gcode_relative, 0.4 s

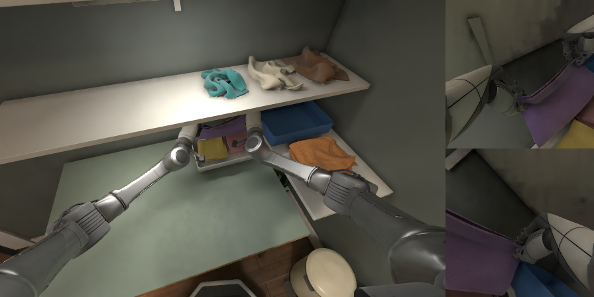R 835 -165 967, 81 -6 -59, 59 -4 81, 3, tips 17 39 135, 25 57 136, 8 59 137, -11 52 132. L 781 55 967, 77 -23 -59, -56 17 -81, 2, tips 16 -37 135, 25 -56 136, 7 -54 137, -11 -51 132. Base. Camera 134 -5 1562, 64 -4 -76, -6 -100 0

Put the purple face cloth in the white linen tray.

T1 G91 G1 X23.3 Y5.6 Z-20.3 A0.0 B0.0 C0.0 S0.0
T2 G91 G1 X22.9 Y5.6 Z-21.0 A-0.2 B-0.2 C-0.3 S0.0
